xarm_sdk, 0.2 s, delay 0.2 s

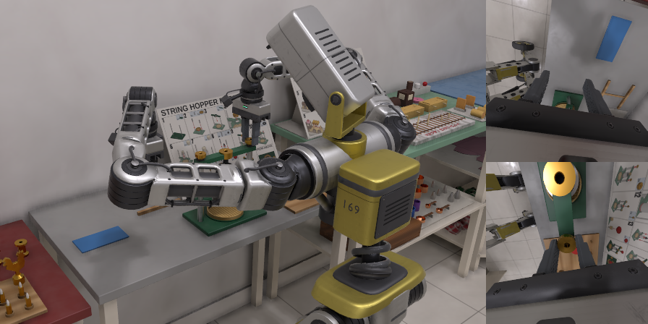R 418 -48 234, 0 0 -100, 100 7 0, 29. L 384 331 231, 0 0 -100, 100 -6 0, 59. Base. Camera -700 970 854, 68 -60 -42, -65 -76 3
right.set_servo_cartesian([417.8, -47.6, 233.8, -179.8, 0.2, 93.9])
right.set_gripper_position(223)
left.set_servo_cartesian([384.3, 331.5, 230.8, -180.0, -0.1, 86.7])
left.set_gripper_position(454)
base.move(0.0, 0.0, 0.0)

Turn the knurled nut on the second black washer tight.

right.set_servo_cartesian([418.3, -46.4, 233.7, -180.0, 0.2, 45.0])
right.set_gripper_position(2)
left.set_servo_cartesian([384.4, 331.8, 231.1, -179.9, -0.1, 86.7])
